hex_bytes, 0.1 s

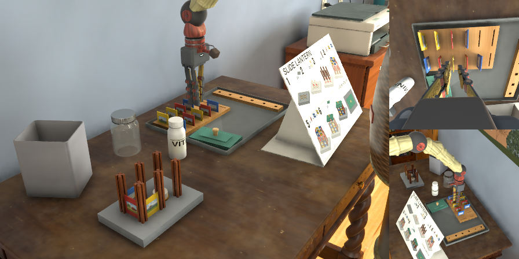R -9 533 1287, 1 100 -1, 63 1 78, 20. Base. Camera 629, -1 45 89, 100 3 0

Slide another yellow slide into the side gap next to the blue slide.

7FD80181B800800800D93800800800
